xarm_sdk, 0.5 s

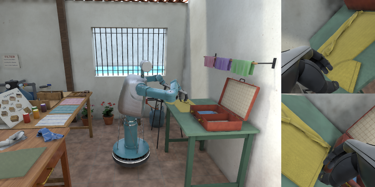R 566 -139 124, 0 0 -100, 100 3 0, 22, tips 15 28 124, 21 66 125, 4 65 125. L 457 146 123, 0 0 -100, -100 -3 0, 30, tips 15 -24 124, 21 -69 125, 4 -70 125. Base. Camera 43 -1812 682, 4 96 -27, 100 -4 0
right.set_servo_cartesian([566.3, -138.7, 123.5, 179.8, 0.0, 91.9])
right.set_gripper_position(194)
right.move_thumb(15.0, 28.3, 124.2)
right.move_index(21.2, 65.5, 125.1)
right.move_middle(4.0, 65.0, 125.0)
left.set_servo_cartesian([457.2, 146.2, 122.6, -179.9, 0.0, -88.0])
left.set_gripper_position(269)
left.move_thumb(15.1, -23.9, 124.4)
left.move_index(21.1, -69.0, 125.4)
left.move_middle(4.2, -69.6, 124.9)
base.move(0.0, 0.0, 0.0)

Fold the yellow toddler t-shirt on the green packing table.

right.set_servo_cartesian([562.4, -141.7, 65.8, 179.9, -0.1, 91.9])
right.set_gripper_position(147)
right.move_thumb(15.1, 32.6, 123.2)
right.move_index(21.2, 63.5, 125.1)
right.move_middle(4.0, 64.0, 124.9)
left.set_servo_cartesian([460.0, 149.5, 65.5, -179.9, 0.1, -88.0])
left.set_gripper_position(184)
left.move_thumb(15.1, -28.9, 124.4)
left.move_index(21.1, -64.0, 125.4)
left.move_middle(4.2, -66.7, 124.9)
base.move(-0.4, 0.0, 0.0)
